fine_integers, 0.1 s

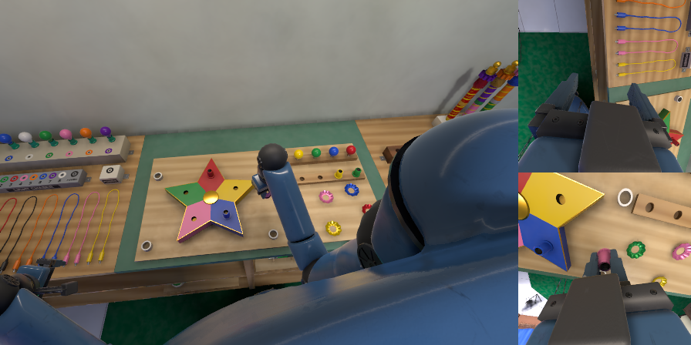R 428 -248 911, 11 -2 -99, 0 -100 2, 22. L 438 388 959, 37 18 -91, 78 -59 20, 94. Base. Camera 92 -34 1618, 49 -27 -83, -48 -88 0
42819,-24761,91060,31193,-2,1723,2230,43786,38813,95865,27152,14122,6539,9400,0,0,0

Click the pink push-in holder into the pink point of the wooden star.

43825,-18827,90961,31435,-21,1625,1263,43794,38804,95851,27149,14117,6534,9400,0,-4,0
